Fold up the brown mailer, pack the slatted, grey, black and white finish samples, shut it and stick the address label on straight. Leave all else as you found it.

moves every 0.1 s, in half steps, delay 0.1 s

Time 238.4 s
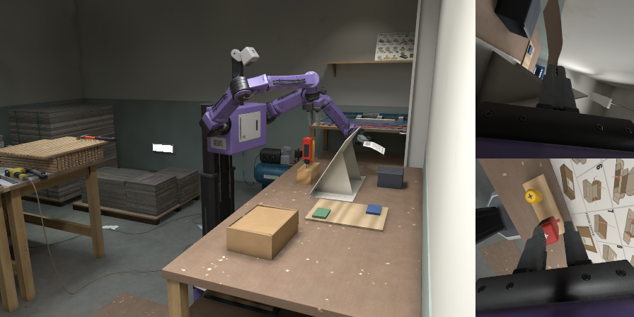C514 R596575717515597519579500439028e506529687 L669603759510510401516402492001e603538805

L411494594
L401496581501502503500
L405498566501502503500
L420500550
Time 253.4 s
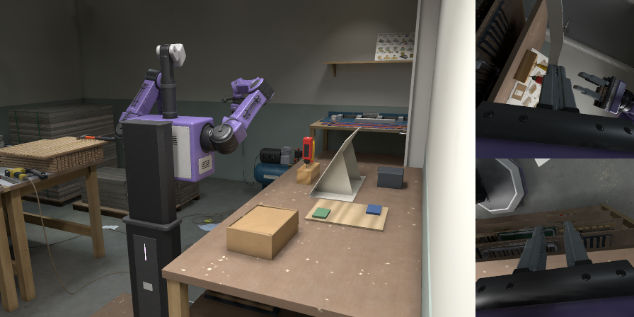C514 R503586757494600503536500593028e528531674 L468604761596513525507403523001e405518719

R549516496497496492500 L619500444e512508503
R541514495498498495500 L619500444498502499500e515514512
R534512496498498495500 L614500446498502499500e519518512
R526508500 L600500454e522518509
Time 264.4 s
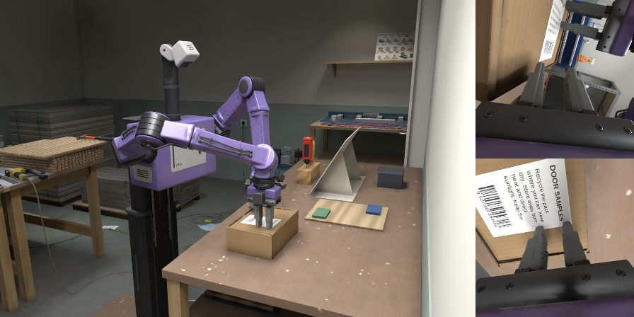C514 R521627529501600500588499452025e440548527 L514618567477529407492404472030e517523649

R511470521 L537448575
R517472533 L536448572
R520478536 L532454560
R519482533 L525464546
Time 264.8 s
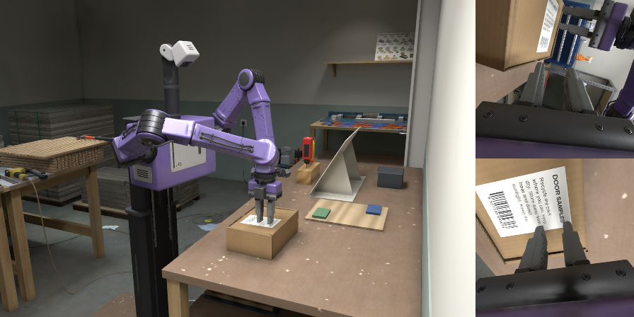C514 R523622533500600500588499452025e442546529 L520609580477529407492404472030e515516662

R513488522 L516478526
hold
hold
hold
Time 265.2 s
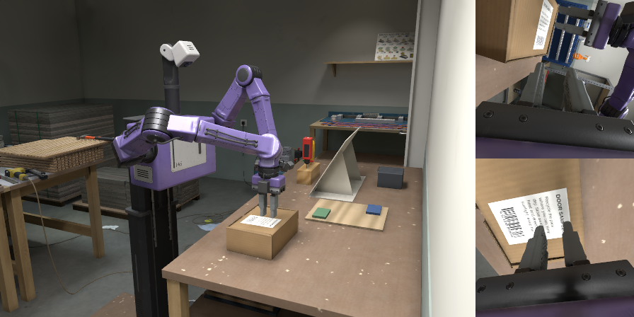C514 R525620537500600500588500452025e443546531 L523605585476529407492404472030e514514665

R504514506
R507526514
R507534516
R504534510
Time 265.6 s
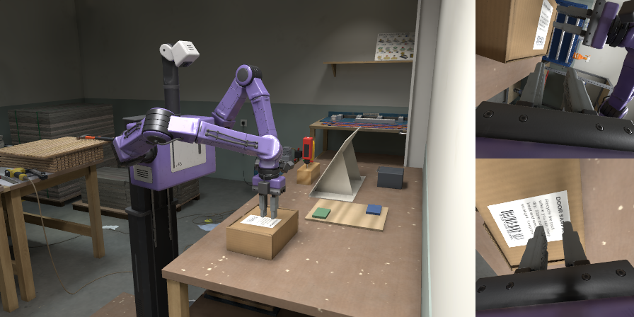C514 R526623538500600500588500452025e445547531 L523605584476529407492404472030e514514665

R502528505
R502520501
R500510500
R500506500
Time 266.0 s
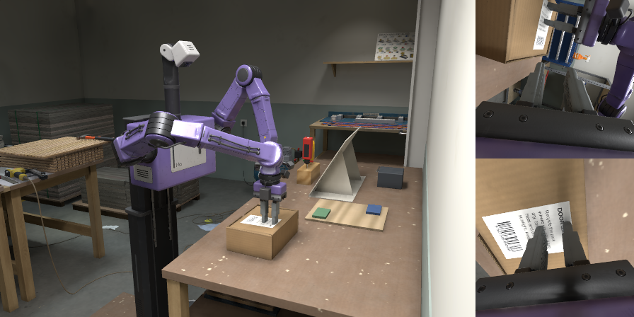C514 R526627539501600500588499452025e446549531 L523605584476529407492404472030e514514665

R499494502
R494482504
R473474515e477472497
R448474527
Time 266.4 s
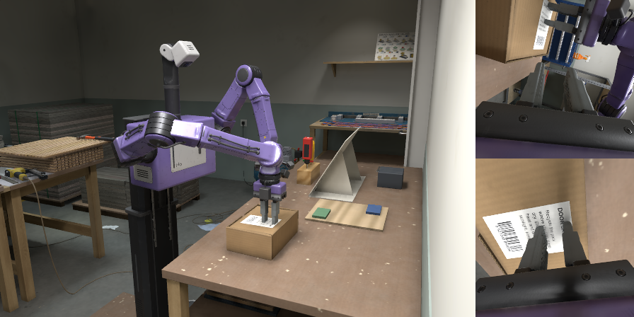C514 R526626539501600500588499452025e445548531 L523606584476529407492404472030e514514665

R429488539
R426504540
R448520527
R473528513
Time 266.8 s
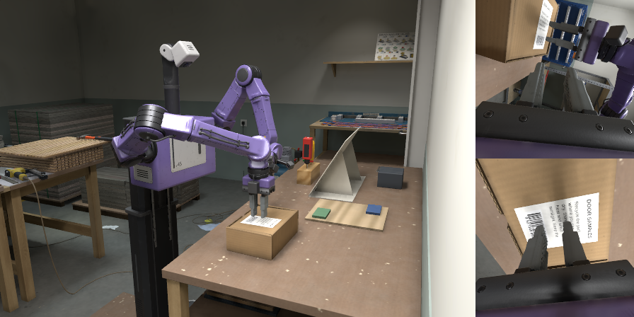C514 R514624545501600499588499452025e436543528 L523605585476529407492404472030e514514665

R491526505
R497518501
R500508500
R500504500
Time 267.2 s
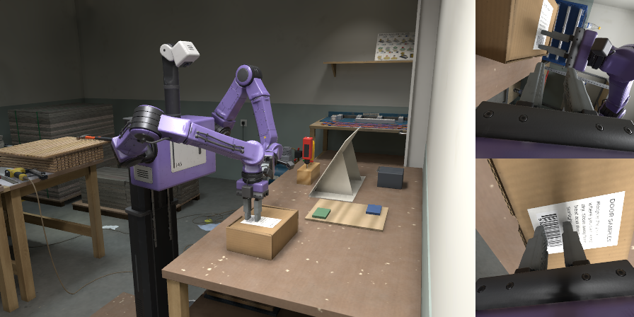C514 R513627546501600500588499452025e436544527 L523605584476529407492404472030e514514665

R500490500
R500476500
R500474500 L500500500
hold
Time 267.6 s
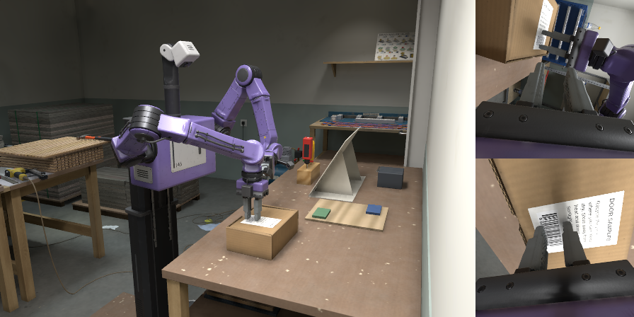C514 R513625546501600500588499452025e435542527 L523606584476529407492404472030e514514665

hold
R500498500
hold
R500494500 L500500500500500500540
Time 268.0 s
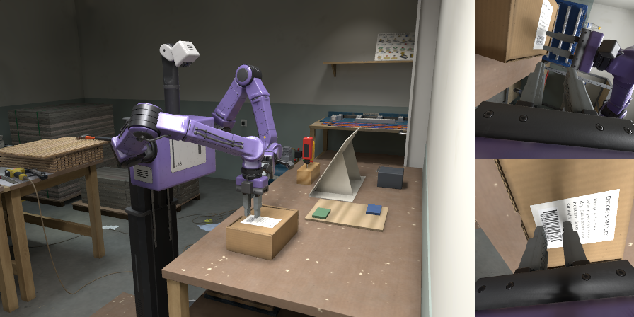C514 R512624546500600500588499452025e435542527 L523605585476529407492404472030e514514665

R500472500 L500500500500500500540
R500446500500500500540 L500500500500500500540
R504420495500500500540 L500500500500500500524
R506408490500500500540
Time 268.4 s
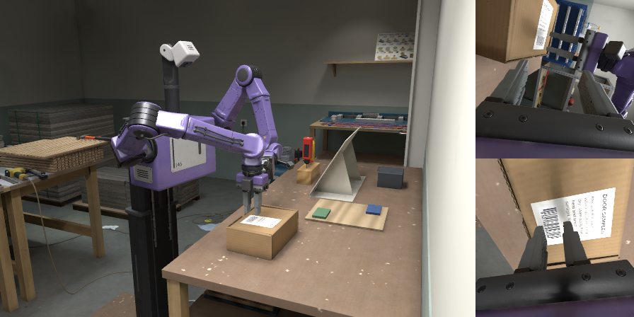C514 R513618546500600500588499452055e433539528 L523606584476529407492404472094e514514665

R510398487500498500529
R510394485
R510394485
R510398485
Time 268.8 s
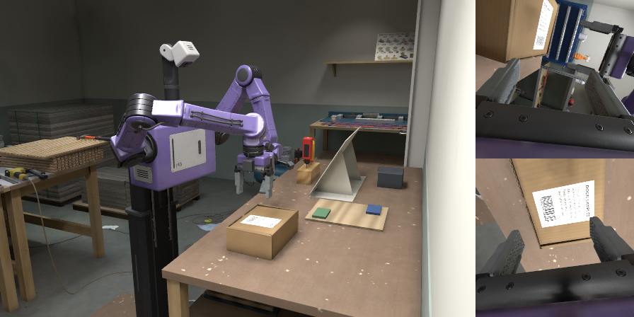C514 R514601544501600500588499452094e432533531 L523606584476529407492404472094e514514665

R510412487
R508434490
R504462495
hold
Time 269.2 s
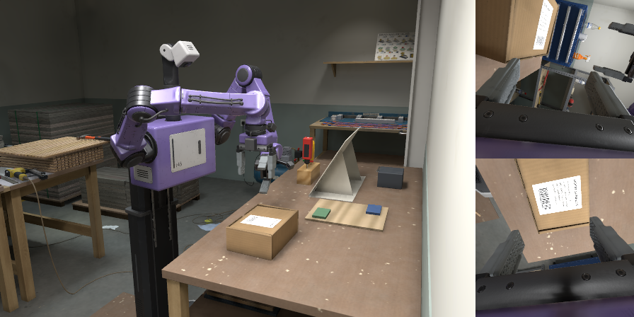C514 R516586542501600500588500452094e432530535 L523606584476529407492404472094e514514665

hold
hold
R500500500
hold
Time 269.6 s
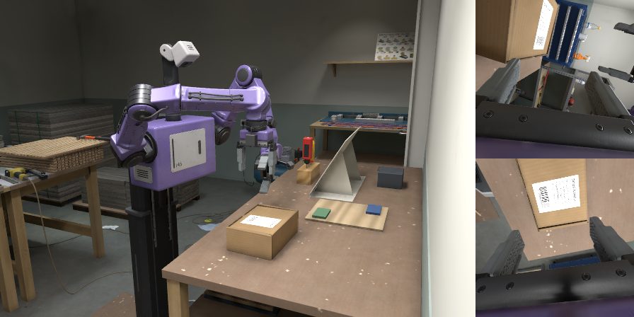C514 R516585542500600500588500452094e432529535 L523606584476529407492404472094e514514665

hold
hold
hold
hold
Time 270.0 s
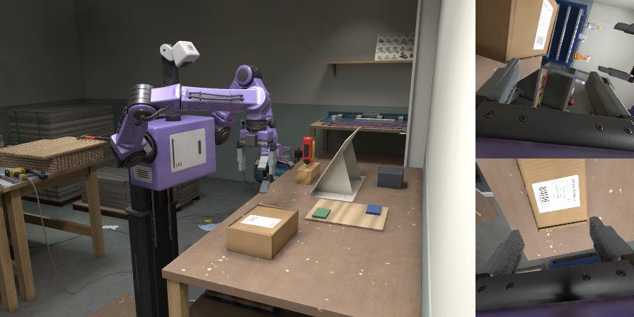C514 R516585542500600500588500452094e432529535 L523606584476529407492404472094e514514665

hold
hold
hold
hold
